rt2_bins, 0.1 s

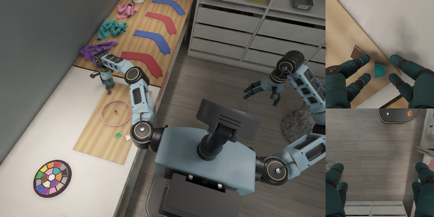R 412 -212 1091, 0 0 -100, 0 100 0, 112, tips 19 -66 131, 19 66 131, -19 66 131, -19 -66 131. L 443 631 829, -9 7 -99, 66 76 0, 31, tips 19 24 131, 19 -24 131, -19 -24 131, -19 24 131. Base. Camera -174 102 1791, 49 12 -86, 28 -96 2

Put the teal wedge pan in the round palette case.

0 128 128 128 128 128 128 0 128 128 128 128 128 128 128 128 128 128 128 128 128 128 127 128 128 128 183 128 128 128 128 128 128 128 128 128 128 128 128 128 128 128
